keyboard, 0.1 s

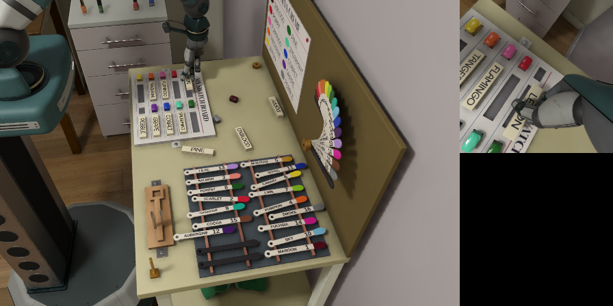R -98 784 1009, 2 80 -60, -2 60 80, 0, tips 51 50 116, 20 45 119, 5 40 64. Base. Camera 1633, 1 75 67, 100 -2 0

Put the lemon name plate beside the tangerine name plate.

> a25 s4
